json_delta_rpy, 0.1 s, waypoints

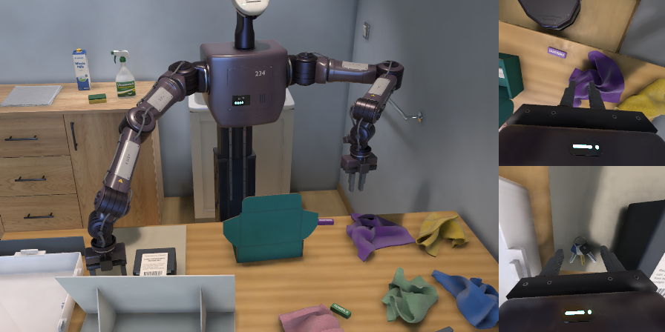R 550 -539 37, -1 0 -100, 0 100 0, 72. L 420 301 163, 1 0 -100, 0 100 0, 24. Base. Camera 1792 -455 1067, -85 23 -48, 26 97 1

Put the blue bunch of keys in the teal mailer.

{"right": {"position": {"x": 0.6, "y": 0.6, "z": -18.3}, "rotation": {"roll": 0.0, "pitch": 0.0, "yaw": -0.4}}, "left": {"position": {"x": -0.1, "y": 0.8, "z": -0.2}, "rotation": {"roll": -0.2, "pitch": -0.2, "yaw": -0.1}}, "base": {"forward": 0.2, "left": -0.3, "turn_left": 0.0}}
